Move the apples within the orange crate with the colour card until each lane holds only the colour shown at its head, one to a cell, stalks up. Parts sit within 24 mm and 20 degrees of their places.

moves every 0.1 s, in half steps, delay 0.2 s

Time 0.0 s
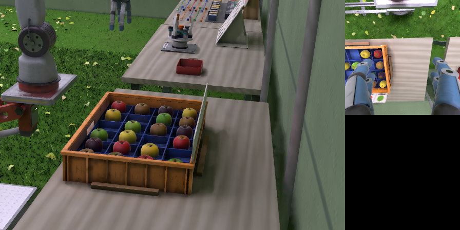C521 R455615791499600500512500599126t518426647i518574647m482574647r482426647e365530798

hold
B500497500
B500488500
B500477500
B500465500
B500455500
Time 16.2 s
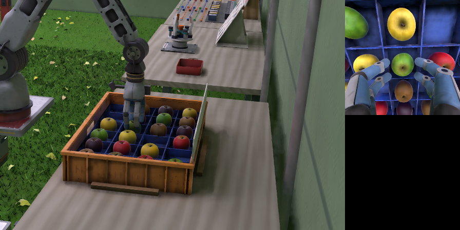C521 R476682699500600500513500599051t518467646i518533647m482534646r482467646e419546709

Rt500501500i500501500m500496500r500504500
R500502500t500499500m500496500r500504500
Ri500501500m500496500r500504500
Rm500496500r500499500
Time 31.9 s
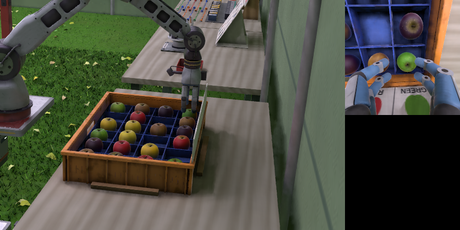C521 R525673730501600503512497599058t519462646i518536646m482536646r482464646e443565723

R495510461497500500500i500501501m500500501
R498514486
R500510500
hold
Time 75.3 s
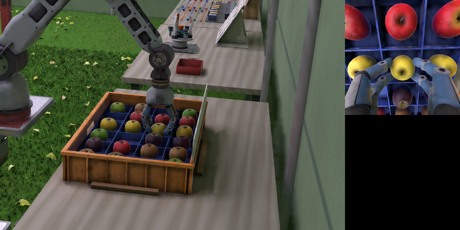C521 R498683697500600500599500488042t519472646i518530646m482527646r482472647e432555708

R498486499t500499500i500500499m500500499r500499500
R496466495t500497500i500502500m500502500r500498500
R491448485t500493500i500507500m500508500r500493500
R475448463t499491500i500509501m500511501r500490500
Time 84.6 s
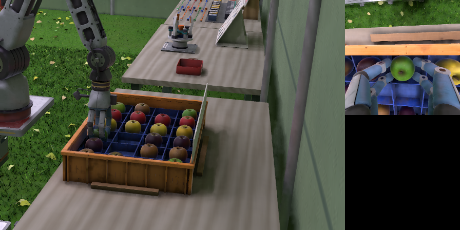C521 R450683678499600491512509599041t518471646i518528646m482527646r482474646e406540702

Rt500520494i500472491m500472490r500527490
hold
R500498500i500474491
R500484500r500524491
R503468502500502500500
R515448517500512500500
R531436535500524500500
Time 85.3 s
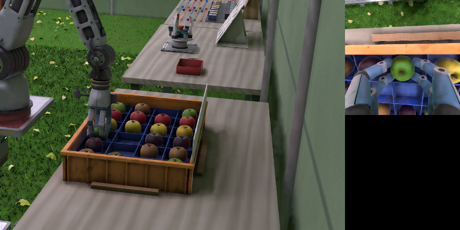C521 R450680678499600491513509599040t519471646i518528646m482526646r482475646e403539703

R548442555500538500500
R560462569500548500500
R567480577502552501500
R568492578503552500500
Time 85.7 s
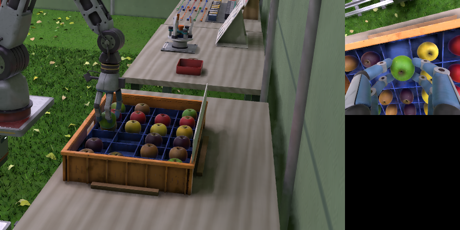C521 R459669689497600491537509592040t519471646i518528646m482526646r482475646e400536710

R570500580501552498500
R570500580501552498500
R570502580503552500500
R568500578503552500500
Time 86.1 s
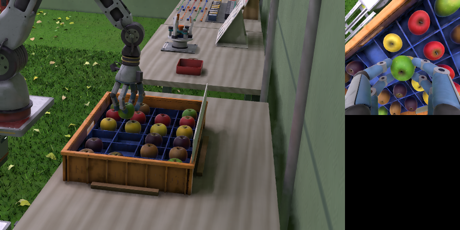C521 R474668706494600493569509571040t519471646i518528646m482526646r482475646e410540715

R568500578500554500500
R568500578500554500500
R568506578503552500500
R567514577501552498500
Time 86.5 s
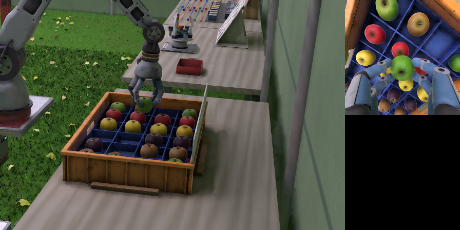C521 R488668722491600496591510539040t519471646i518528646m482526646r482475646e421546721

R562532573501552498500
R554548565501550498500
R538556542501542498500
R520556520501532498500
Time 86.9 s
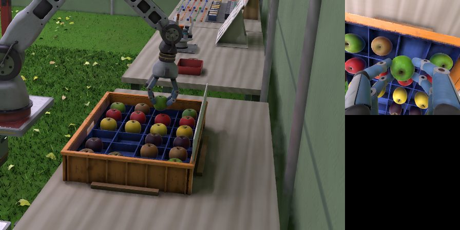C521 R502674738491600499600509503040t519471646i518528646m482526646r482475646e433555728

R507542508501518498500
R502524501
R500510500
hold
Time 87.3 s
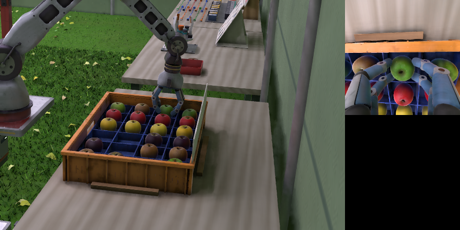C521 R504683741491600501599509487040t519471646i518528646m482526646r482475646e438561730

hold
R500502500t500510498i500487497m500487497r500513497
R500504500t500499500i500499500m500499500r500501500
Ri500501500m500501500r500499500
hold
R500498500t500500499i500501500r500500499
R497488500t500499500m500501500
R494466501t500495500i500504500m500505500r500495500
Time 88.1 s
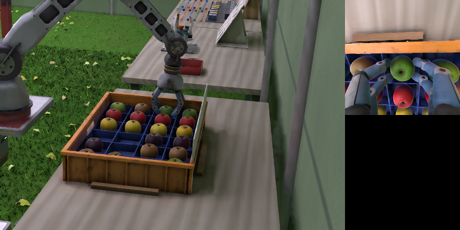C521 R504683741491600501599509487045t519469646i518530646m482529646r482472646e438561730

R486446502500500497500t500491501i500509500m500511500r500488501
R466450504499500494500
R445464508499500492500t500497500m500506500r500493500
R434478510499500492500i500502500r500498500
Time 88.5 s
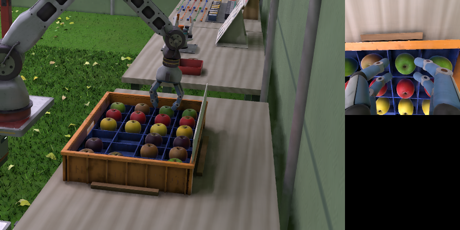C521 R502675741493600501599507487057t519462646i518536646m482535646r482465647e434557729

R430486509499500494500
R431498507499500494500
R437504506
R461510505
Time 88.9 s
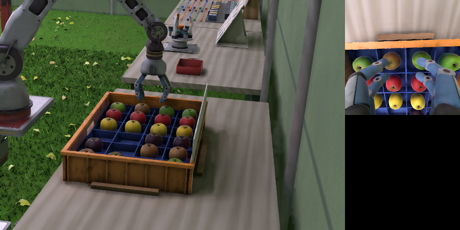C521 R486671743499600500599501487062t519461646i518539646m482539646r482461647e419546730

R488514503500500500500
hold
R500504500
R500500500
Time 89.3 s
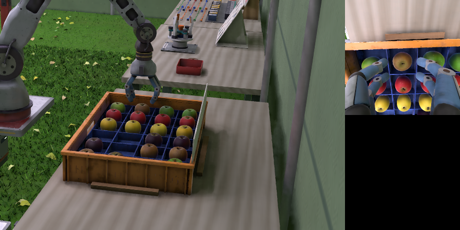C521 R481674744500600500599500487062t519461646i518539646m482539646r482461647e416544730

hold
R500502500t500502500i500498500m500498500r500502500
R500518500t500505500i500495500m500495500r500505500
R500536500
R500540500t500505500i500495500m500495500r500505500
R500534500t500505500i500495500m500495500r500505500
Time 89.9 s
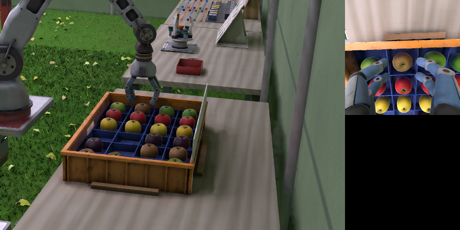C521 R481676744500600500599500487056t519464646i518536646m482536646r482464647e419546730

R500524500t500505500i500495500m500495500r500505500
R500516500t500505500i500495500m500495500r500505500
Rt500501500i500495500m500495500r500505500
R500502500t500499500i500501500m500495500r500505500
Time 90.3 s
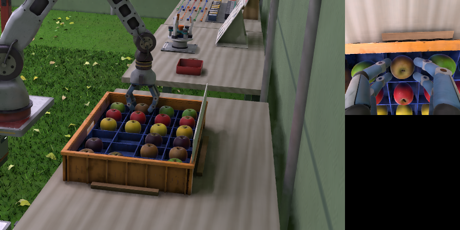C521 R482682744500600500599500487046t519470646i518531646m482531646r482469647e422548731

Rt500506499i500491498m500491498r500509498
Rt500514496i500481494m500482494r500519494
Rt500520494i500472491m500474491r500527490
hold
Ri500474492
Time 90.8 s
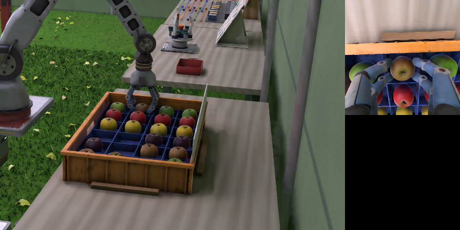C521 R482683744500600500599500487040t519472646i518528646m482527646r482472646e422548731

hold
R500498500
R500486500
R500468497
R498444480
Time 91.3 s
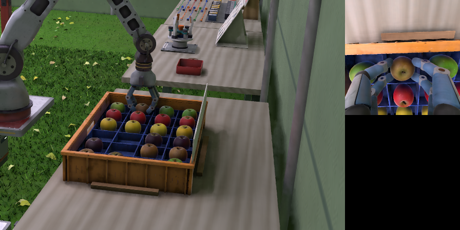C521 R481683744500600500599500487039t519473646i518528646m482526646r482473646e422548731

R497430462
R492434438
R490450419
R488470405
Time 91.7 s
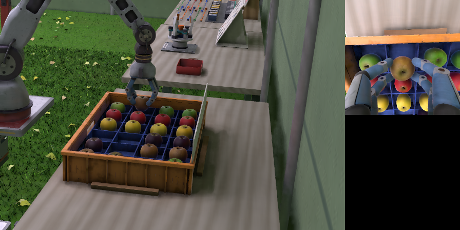C521 R481673740500600500599500487039t519473646i518528646m482526646r482473646e415543728

R487486399
R487496396
R486498398
R486500398
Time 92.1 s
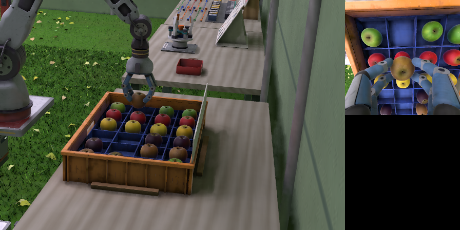C521 R478665718500600501599500487039t519473646i518528646m482526646r482473646e408539717

R486500398
R487500396
R489500397
R489500397
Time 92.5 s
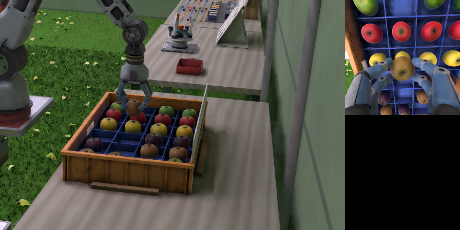C521 R475665696500600501599500487039t519473646i518528646m482526646r482473646e407539709

R486502398497500500500
R486508398
R488520402
R490542411
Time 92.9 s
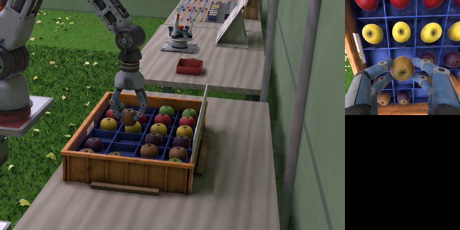C521 R472666674500600500599500488039t519473646i518528646m482526646r482473646e407541700

R489558426
R494564452
R497558478
R499542492
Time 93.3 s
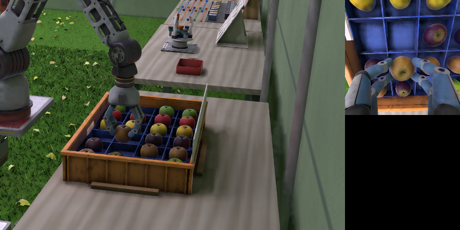C521 R470675657500600501599500487039t519473646i518528646m482526646r482473646e414547689

R498524499
hold
hold
R500500500
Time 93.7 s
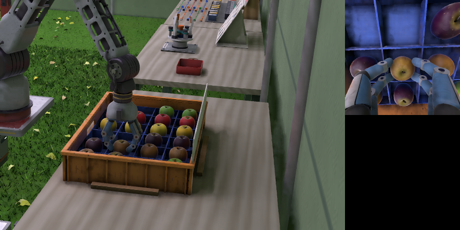C521 R470683655500600500599500488039t519473646i518528646m482526646r482473646e417549687

hold
Rt499513496i501480494m501482494r501519494
R500502500t500504499i500493499m500494499r500507499
Rt500499500i500501500m500501500r500499500
hold
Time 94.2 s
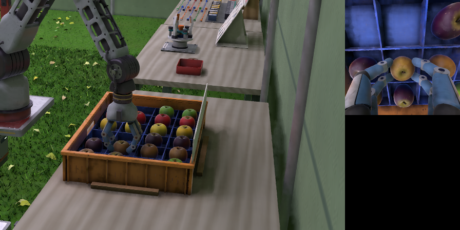C521 R470683655500600500599500488040t519473646i518528646m482527646r482472646e417549687

hold
R500498500t500499500i500501500m500501500r500500499
R500488500t500497500i500502500m500502500r500498500
R501466496t500493500i500507500m500508500r500493500
R500448487t499491500i500509500m500510500r500490500
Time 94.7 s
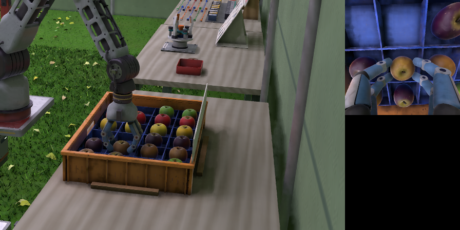C521 R470682655500600500599500487045t519470646i518531646m482529646r482470646e416549687

R496450466i500507500r500493500
R493464447
R492478435
R492488433
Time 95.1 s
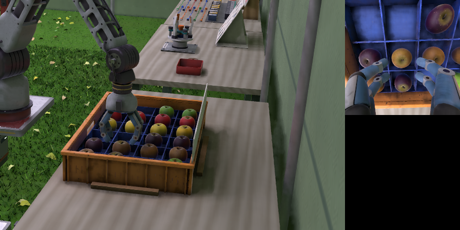C521 R469673649500600500599500488061t518461646i518539646m482538646r482462646e411546687

R490496431
R491504437
R495512461
R500514487
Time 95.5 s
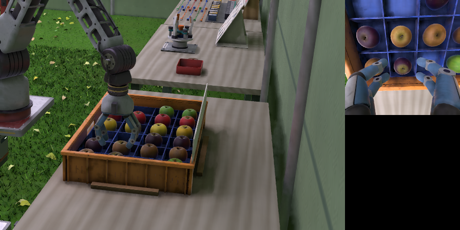C521 R467671635500600500599500488062t518461646i518539646m482539646r482462646e411549680

R501508498
hold
R500500500
hold
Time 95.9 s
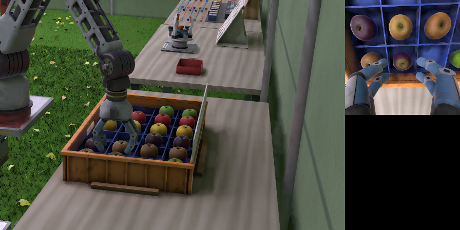C521 R467673633500600500599500487062t518461646i518539646m482539646r482462646e412550679

R500504500t500502500i500498500m500498500r500502500
R500520500t500505500i500495500m500495500r500505500
R499536502
R499540502t500505500i500495500m500495500r500505500
R500534500t500504500i500495500m500495500r500504500
